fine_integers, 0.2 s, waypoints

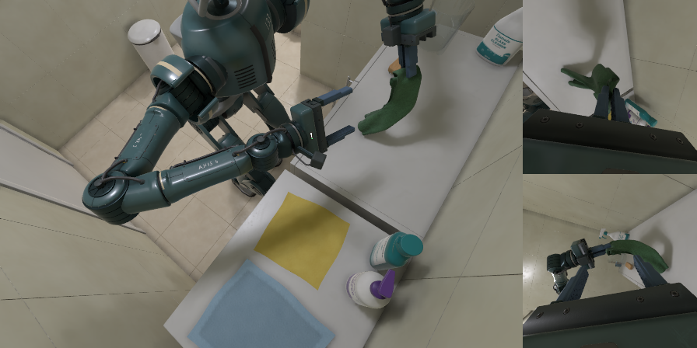R 432 -64 407, 39 91 -9, 42 -27 -87, 82. L 486 130 387, 49 -17 -85, 73 -45 51, 6. Base. Camera 543 -416 878, -33 25 -91, 78 61 -12
43231,-6383,40708,-17089,-870,-6896,8184,48604,13006,38693,23245,13396,4957,644,0,0,0

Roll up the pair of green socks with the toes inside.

43636,-6473,41143,-16332,2852,-3902,8184,47250,12299,40083,22293,14313,4840,562,4,3,1
